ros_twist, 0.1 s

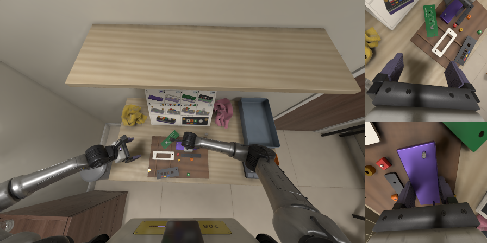R 357 -35 24, 0 0 -100, 100 -3 0, 52. L 319 264 163, 30 -57 -77, -88 -47 0, 94. Base. Head 0 69. Camera 216 0 832, 36 0 -93, 0 -100 0

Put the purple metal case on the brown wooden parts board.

right_twist: {linear: {x: 0.000, y: 0.000, z: 0.000}, angular: {x: 0.00, y: 0.00, z: 0.00}}
right_gripper: {position: 0.042}
left_twist: {linear: {x: -0.007, y: -0.027, z: -0.018}, angular: {x: 0.00, y: 0.00, z: -0.13}}
left_gripper: {position: 0.094}
cmd_vel: {linear: {x: 0.000, y: 0.000}, angular: {z: 0.00}}
head: {pan: 0.00, tilt: 0.00}
